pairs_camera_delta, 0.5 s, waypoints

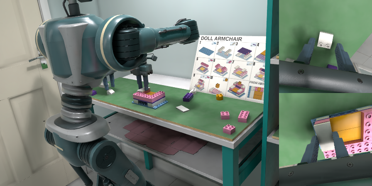R 20 -28 1369, 13 93 35, 71 16 -69, 31. L -168 -38 1532, 12 93 35, -53 36 -77, 44. Base. Camera 531, -12 -93 -35

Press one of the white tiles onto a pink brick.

R: position x=+3 y=+20 z=+8 rotation rx=-0.3 ry=+0.0 rz=+0.1 grip=-31 | L: position x=+0 y=+0 z=+0 | base forward=+0 left=+0 turn_left=+0.0
